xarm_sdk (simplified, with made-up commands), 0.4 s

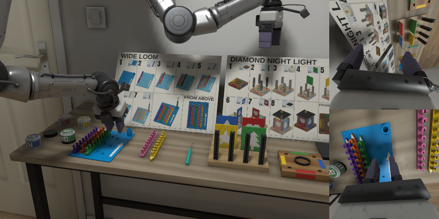R 93 6 875, -2 37 -93, 100 5 0, 27. L 555 277 1130, 4 -8 -100, -27 -96 6, 94. Base. Camera 552 -832 1300, -30 88 -36, 95 32 -1
right.set_servo_cartesian([93.5, 5.6, 875.1, -179.7, -21.9, 92.7])
right.set_gripper_position(240)
left.set_servo_cartesian([555.4, 276.8, 1129.9, 176.5, -3.6, -15.4])
left.set_gripper_position(850)
base.move(0.0, 0.0, 0.0)

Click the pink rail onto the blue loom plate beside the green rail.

right.set_servo_cartesian([180.1, 32.0, 870.6, -180.2, -21.4, 94.4])
left.set_servo_cartesian([555.5, 276.9, 1129.9, 176.5, -3.6, -15.4])
base.move(-0.1, 0.0, 0.0)
